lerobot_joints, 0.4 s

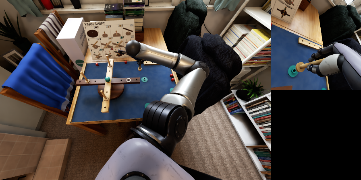R joints 139 101 45 121 47 106 -82, 365 -450 205, 1 -1 -100, 11 -99 1, 5, tips 13 30 105, 20 46 105, 5 48 106, -8 35 52. Torso joints 750. Base. Head -52 59. Camera 92 -56 667, 32 -40 -86, -78 -62 0
{"j1.pos": 139.5, "j2.pos": 101.4, "j3.pos": 45.3, "j4.pos": 120.8, "j5.pos": 47.1, "j6.pos": 106.1, "j7.pos": -81.6, "grip.pos": 6, "thumb_x.pos": 12.7, "thumb_y.pos": 29.6, "thumb_z.pos": 104.8, "index_x.pos": 20.3, "index_y.pos": 46.0, "index_z.pos": 105.0, "middle_x.pos": 5.1, "middle_y.pos": 48.2, "middle_z.pos": 105.9, "ring_x.pos": -8.0, "ring_y.pos": 34.5, "ring_z.pos": 51.6, "t1.pos": 750.3, "forward.pos": 0.0, "left.pos": 0.0, "turn_left.pos": 0.0, "pan.pos": -51.7, "tilt.pos": 59.2}

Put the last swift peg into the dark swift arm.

{"j1.pos": 137.2, "j2.pos": 80.6, "j3.pos": 40.4, "j4.pos": 126.8, "j5.pos": 64.5, "j6.pos": 106.2, "j7.pos": -54.3, "grip.pos": 1, "thumb_x.pos": 12.9, "thumb_y.pos": 34.6, "thumb_z.pos": 102.7, "index_x.pos": 19.4, "index_y.pos": 44.3, "index_z.pos": 104.8, "middle_x.pos": 5.0, "middle_y.pos": 44.1, "middle_z.pos": 104.6, "ring_x.pos": -8.0, "ring_y.pos": 34.6, "ring_z.pos": 51.6, "t1.pos": 750.2, "forward.pos": 0.0, "left.pos": 0.0, "turn_left.pos": 0.0, "pan.pos": -51.7, "tilt.pos": 59.1}
